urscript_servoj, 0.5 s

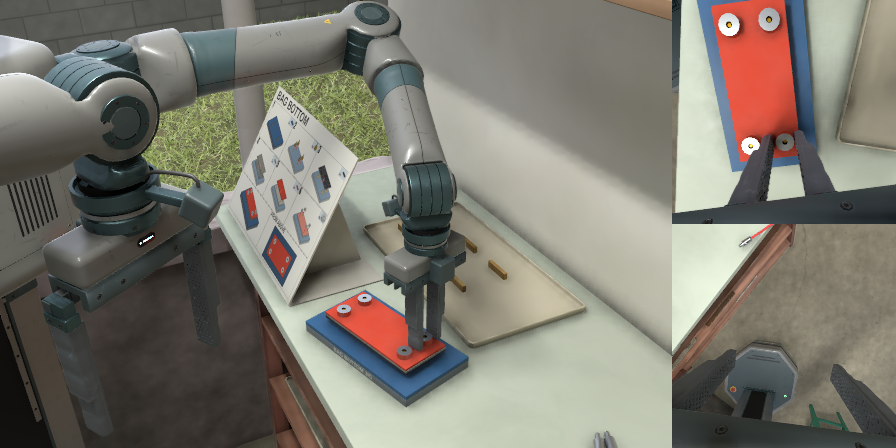R joints 119 30 -102 113 -66 84 -101, 512 -102 352, 0 0 -100, 0 -100 0, 128. L joints 93 63 -116 111 83 -68 -147, 524 395 60, 0 0 -100, 27 96 0, 29. Torso joints 739. Camera 969 -434 809, -51 70 -50, 82 56 -5
servoj([2.0766, 0.5261, -1.7775, 1.9665, -1.1489, 1.4634, -1.7691]) # right
rq_move(0) # right
servoj([1.6204, 1.0971, -2.0171, 1.9316, 1.4428, -1.1847, -2.5590]) # left
rq_move(196) # left
set_torso([0.739])

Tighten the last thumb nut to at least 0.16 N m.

servoj([2.0788, 0.5259, -1.7760, 1.9636, -1.1458, 1.4663, -1.7712]) # right
servoj([1.6038, 1.1087, -1.9843, 1.9358, 1.4415, -1.2027, -1.3397]) # left
set_torso([0.737])
